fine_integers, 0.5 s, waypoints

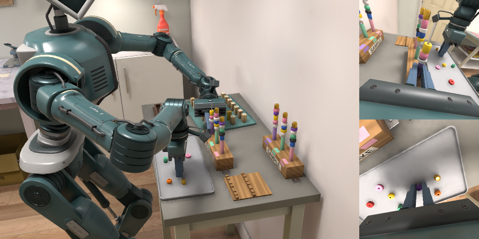R 352 -142 819, 0 0 -100, -5 -100 0, 15. L 458 34 866, 3 -94 -34, -100 -4 0, 11. Base. Camera 423 -1051 1478, -6 88 -47, 100 4 -6
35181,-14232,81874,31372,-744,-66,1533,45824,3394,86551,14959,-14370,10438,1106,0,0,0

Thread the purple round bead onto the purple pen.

36563,-9584,88492,31380,-753,-36,914,45794,3382,86554,14956,-14359,10427,7,-9,-12,0
